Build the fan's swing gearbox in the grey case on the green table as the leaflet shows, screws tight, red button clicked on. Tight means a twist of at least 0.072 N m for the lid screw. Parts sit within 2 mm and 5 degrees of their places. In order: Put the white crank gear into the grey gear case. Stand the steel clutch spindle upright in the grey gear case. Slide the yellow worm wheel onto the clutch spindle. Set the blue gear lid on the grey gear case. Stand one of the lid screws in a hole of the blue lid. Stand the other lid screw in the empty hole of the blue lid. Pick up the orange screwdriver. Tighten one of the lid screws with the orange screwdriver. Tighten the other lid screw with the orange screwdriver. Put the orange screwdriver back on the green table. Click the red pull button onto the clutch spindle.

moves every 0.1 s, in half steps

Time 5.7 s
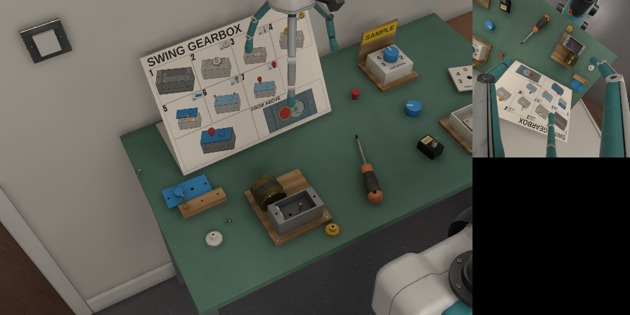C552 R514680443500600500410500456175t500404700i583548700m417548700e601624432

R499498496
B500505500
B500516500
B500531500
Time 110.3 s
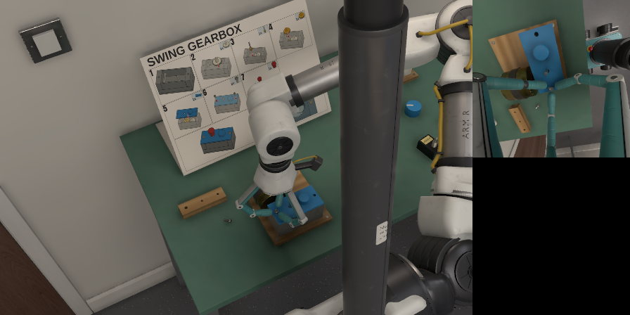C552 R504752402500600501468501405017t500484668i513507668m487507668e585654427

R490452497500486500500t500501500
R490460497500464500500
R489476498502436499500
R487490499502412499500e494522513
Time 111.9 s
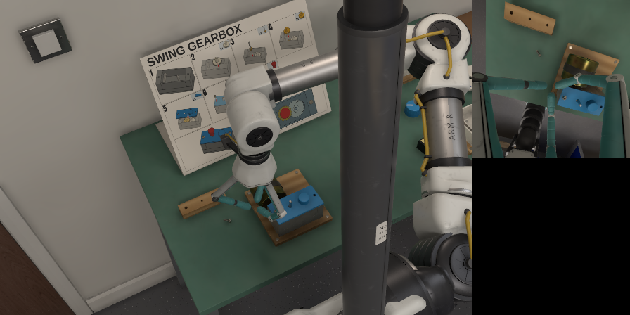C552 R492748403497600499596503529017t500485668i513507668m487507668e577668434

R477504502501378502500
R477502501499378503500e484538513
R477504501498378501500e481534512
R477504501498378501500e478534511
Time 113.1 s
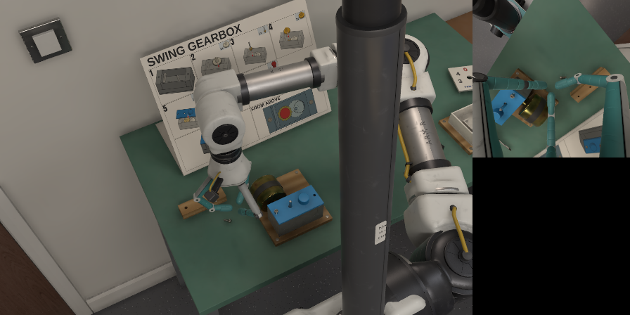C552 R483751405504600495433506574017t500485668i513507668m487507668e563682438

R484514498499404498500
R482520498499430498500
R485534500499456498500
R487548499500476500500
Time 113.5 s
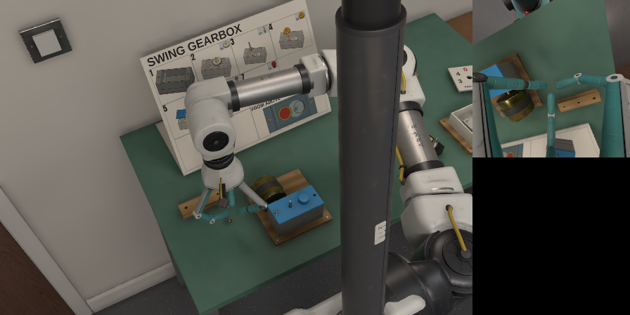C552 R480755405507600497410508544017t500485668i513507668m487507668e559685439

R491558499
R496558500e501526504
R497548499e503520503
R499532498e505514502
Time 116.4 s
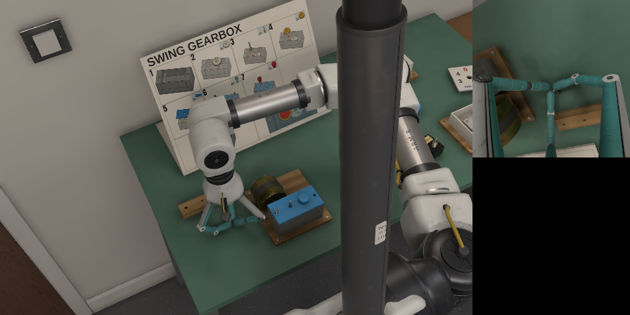C552 R480770407507600497409508542006t500491668i509504668m491504668e558692439

R499500496500500500500t500505500
Rt500501500i498500499m503499499
Rt500499499i497499499
hold
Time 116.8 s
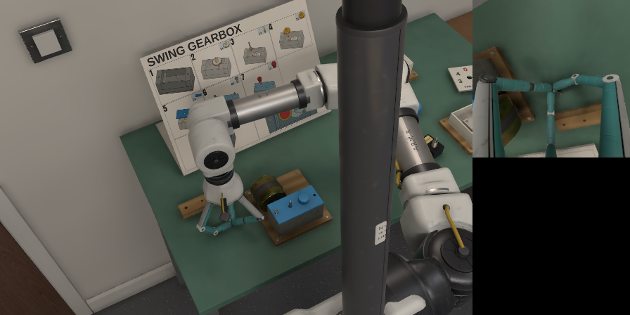C552 R479770407507600497410508542004t500495667i509504668m491504668e558693439

Ri497499499
hold
hold
Rm503500499
R499498498
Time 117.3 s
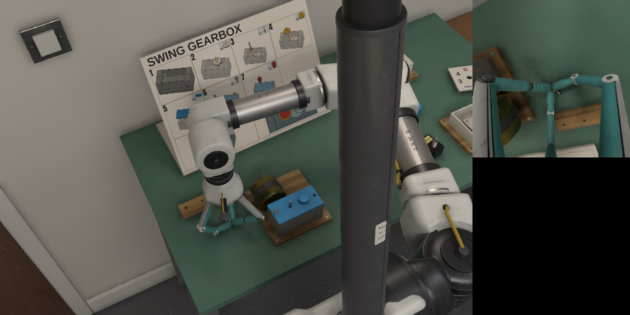C552 R479770407507600497409508542004t500494667i509504667m491504668e558693439

R499496498
R499492498
R499486498
R499482498
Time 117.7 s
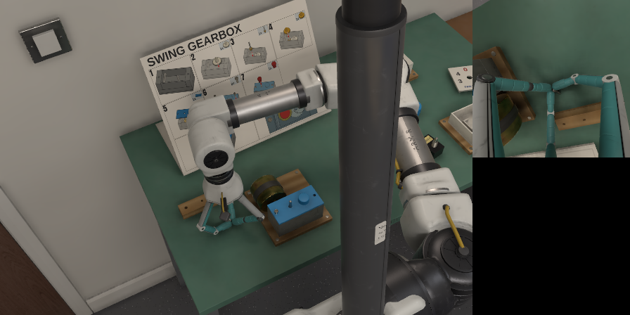C552 R479769407507600497409508542004t500494667i509504668m491504668e558692439

R499478498
R499480496
R499484496
hold
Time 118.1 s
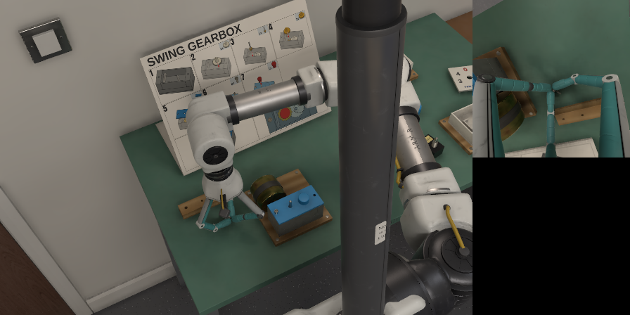C552 R479766407507600497409508542004t500494667i509504668m491504668e558691439

R499496498
R499498498
hold
hold
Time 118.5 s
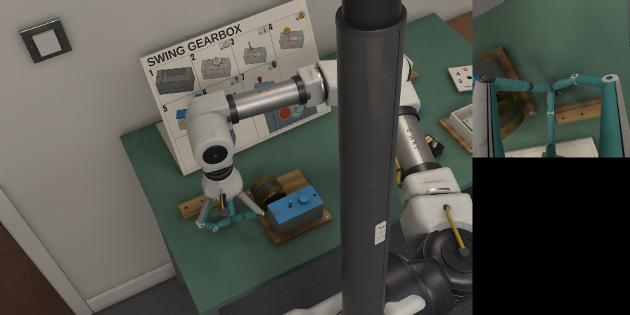C552 R479766407507600497409508542004t500494667i509504668m491504668e558691439

hold
hold
hold
hold
hold
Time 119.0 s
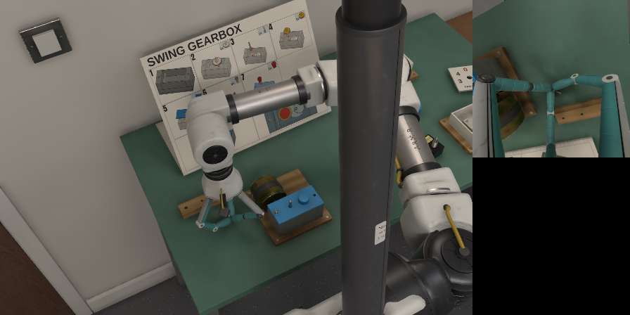C552 R479766407507600497409508542004t500494667i509504668m491504668e558691439

hold
hold
hold
hold
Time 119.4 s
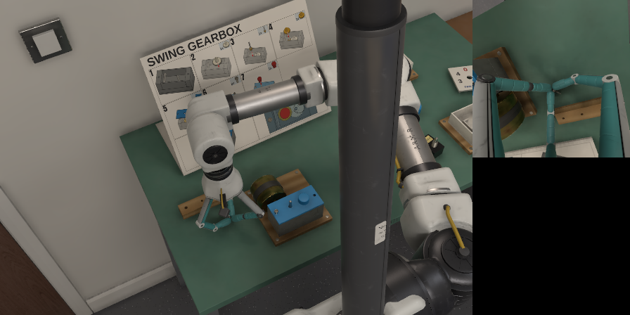C552 R479766407507600497409508542004t500494667i509504668m491504668e558691439

hold
R499480498
R501460497
R503444497
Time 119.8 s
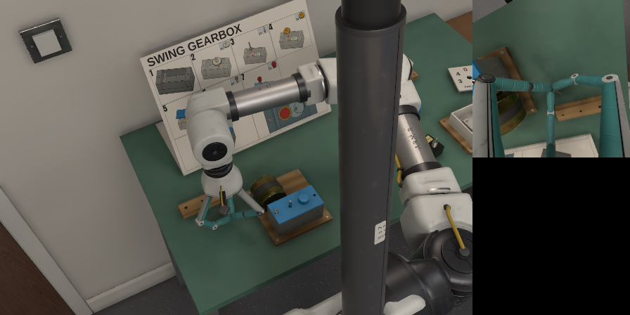C552 R480763407507600497409508542004t500494667i509504668m491504668e558690439

R507440497
R512440497
R518442497
R523448498499508498500
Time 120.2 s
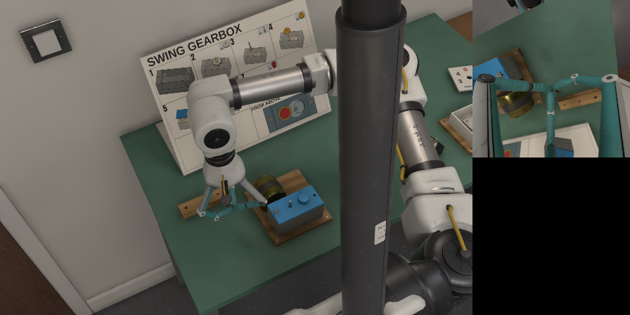C552 R482754407507600497410507542004t500494667i509504668m491504668e560685439

R523454499498518494500
R526464501493538488500e516480498
R527468502488560481500
R531472503482576477500
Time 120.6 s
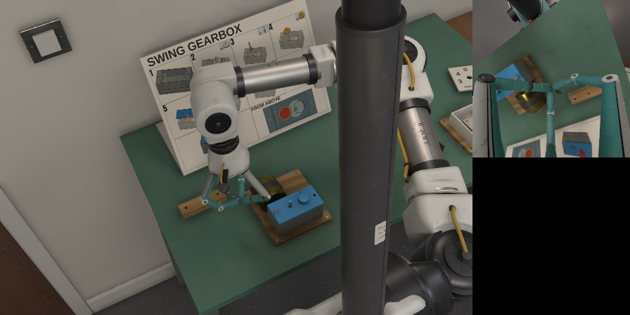C552 R486748407512599491422515560004t500494667i509504668m491504668e562682438

R536474505478584476500
R542478507475586480500
R548482507472588483500e577522504
R552486507471588486500e601526501
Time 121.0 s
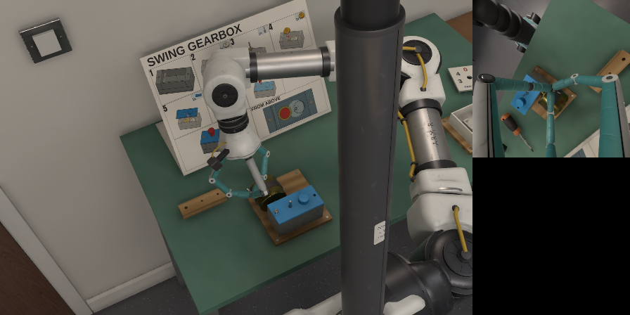C552 R493744407513595470461532586004t500494667i509504668m491504668e570684439

R558488505468588489500e616530495
R562490504467588493500
R564490505467588498500
R566492504467588502500
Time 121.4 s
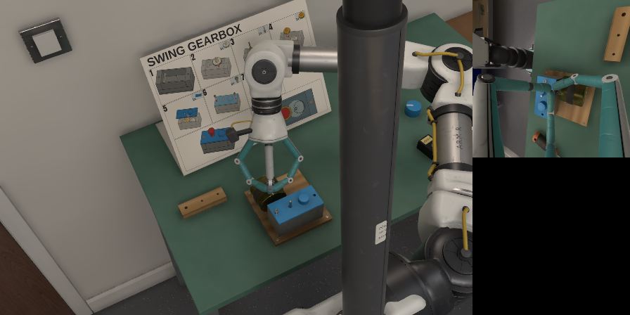C552 R502742407496587451505549587004t500494667i509504668m491504668e590689438

R567492502468588506500
R568492499468590511500e685544423
R569492496469588514500e689536400
R567494495472586517500e683534381
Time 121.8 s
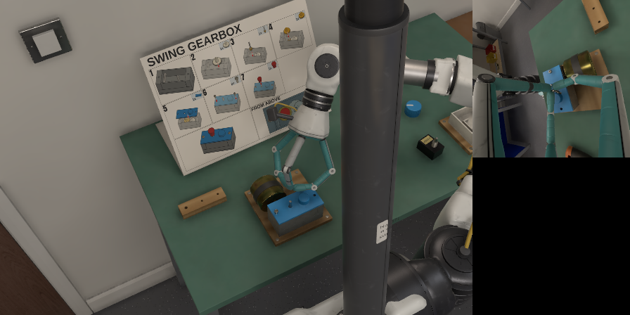C552 R511741407465577446540564565004t500494667i509504668m491504668e618695427

R562498493475580518500
R548508492482564515500
R534516493487544511500
R517526495493524505500
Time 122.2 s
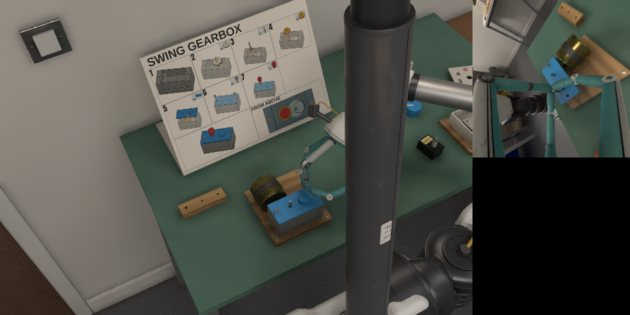C552 R517742407442568455553573542004t500494667i509504668m491504668e641700409

R506530498
R501526497498504501500
R499516498
R499508498
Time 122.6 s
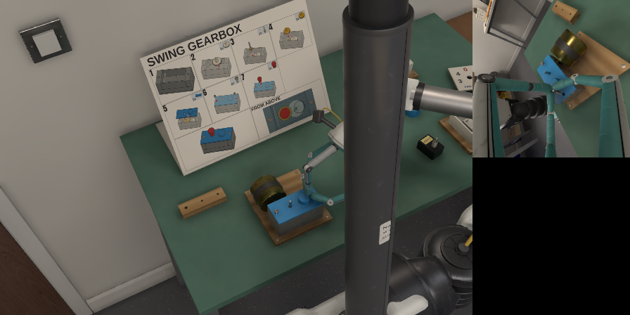C552 R518746407440567456554574539004t500494667i509504668m491504668e644701406

R499502498
hold
hold
hold
hold
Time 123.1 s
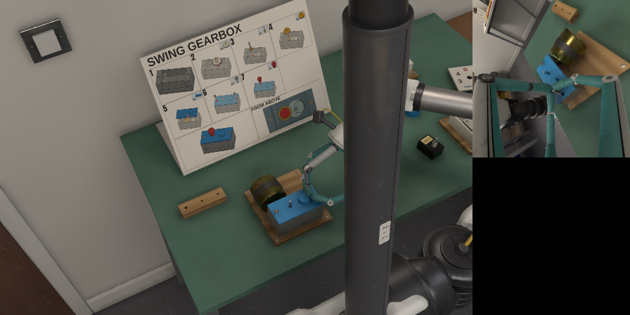C552 R518746407440567456554574540004t500494667i509504668m491504668e644702406

hold
hold
hold
hold
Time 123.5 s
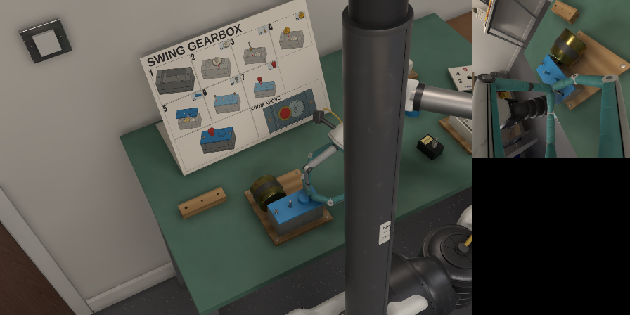C552 R518746407440567456554574540004t500494667i509504668m491504668e644702406

hold
hold
hold
hold
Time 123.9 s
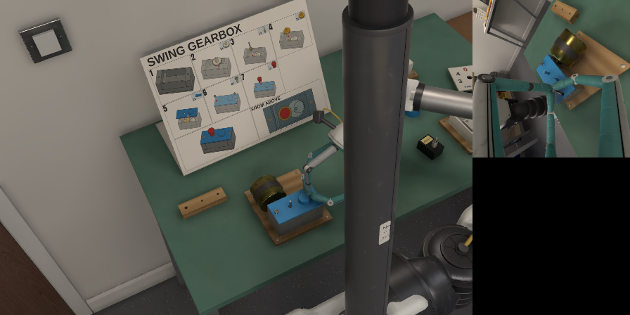C552 R518746407440567456554574540004t500494667i509504668m491504668e644702406

hold
hold
hold
hold
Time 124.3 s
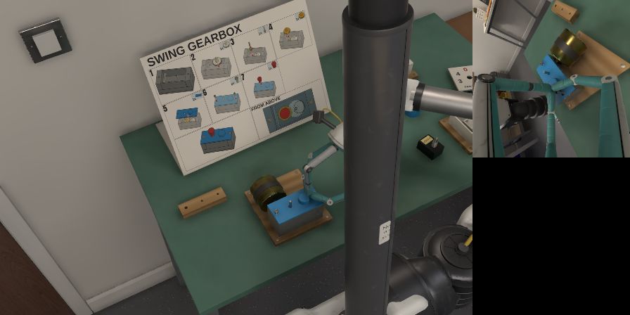C552 R518746407440567456554574540002t500494667i507504667m493504667e644702406

hold
Rt500502501i498499501m502498501
Rt500504501i496498501m504498501
Rm504497500
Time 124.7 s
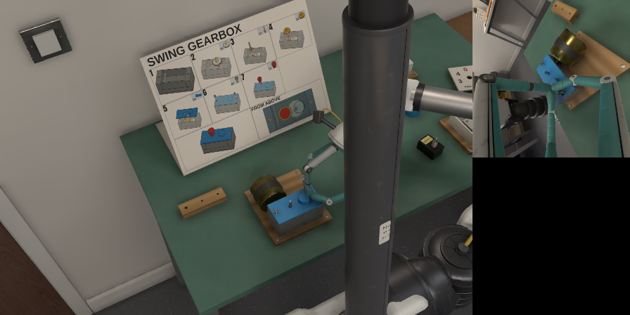C552 R518746407440567456554574540000t500495668i506503668m494503669e644702406

Rt500502498i498499498m502498498
R499498498504498499500t500502498m502498498
R500494500509490490500t500497499i501501498m499501498
R501492502518480480500t500490500i507504500m493504499
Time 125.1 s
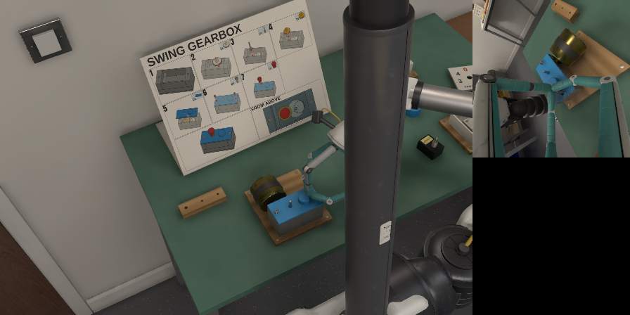C552 R518746407443570456555572543001t500493668i506504667m494504668e643701407

R501486504528468468500t500487500i511506500m489506499
R502484506540458459500t500489500
R503482507549450455500t500495500
R504484505556446457500e400436574
